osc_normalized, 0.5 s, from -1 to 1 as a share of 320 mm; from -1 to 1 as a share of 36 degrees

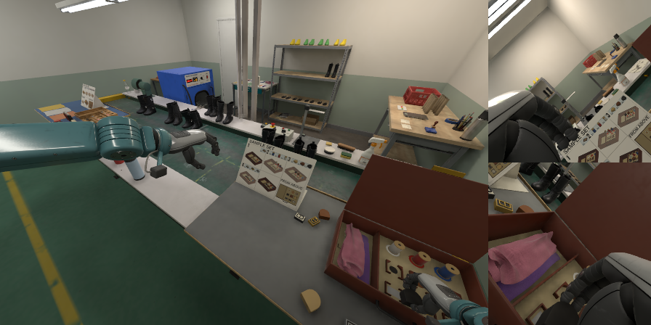R 248 -503 148, 6 -2 -100, 92 -37 6, 37, tips 15 21 124, 21 72 125, 4 74 125. L 500 108 474, 31 -28 -91, -66 62 -42, 41, tips 15 -19 124, 21 -75 125, 4 -75 125. Base. Head 0 37. Camera 102 0 762, 80 0 -60, 0 -100 0

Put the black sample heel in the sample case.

[0.212, -0.162, -0.039, -0.004, -0.008, -0.206, 0.55, 0.000, 0.000, 0.000, 0.000, 0.000, 0.000, 0.000, 0.000, 0.000, 0.000, 0.000, 0.000, 0.000, 0.000, 0.000, 0.13, 0.000, 0.000, 0.000, 0.000, 0.000, 0.000, 0.000, 0.000, 0.000, 0.000, 0.000, 0.000, 0.000, 0.000]
